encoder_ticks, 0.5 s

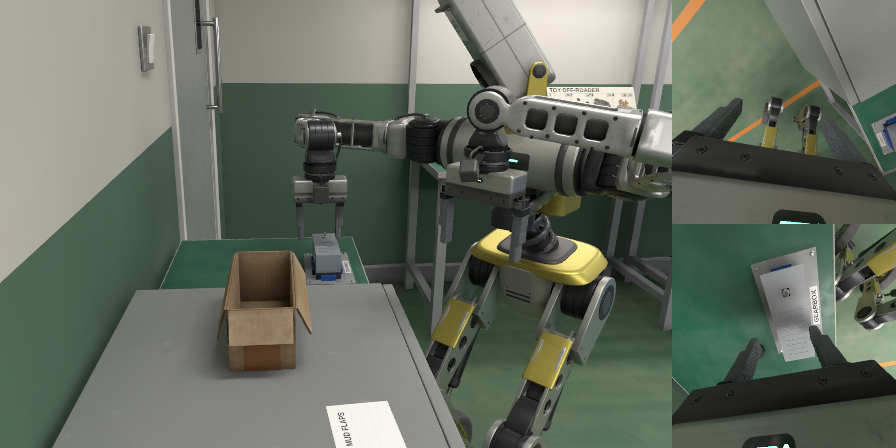R joints 84 77 -76 130 -86 97 4, 323 -292 90, 0 0 -100, -75 66 0, 68. L joints 112 37 -91 109 -69 96 -108, 385 121 189, 0 0 -100, 0 -100 0, 110. Torso joints 243. Base. Camera 1168 551 503, -69 -65 -31, -69 73 1
3005,2926,1181,3528,1071,3151,2094,68,3321,2474,1017,3285,1258,3143,823,110,243,0,0,2048

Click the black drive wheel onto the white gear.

3016,2796,1098,3303,1009,3101,1997,56,3322,2474,1018,3284,1260,3145,823,110,241,0,0,2048
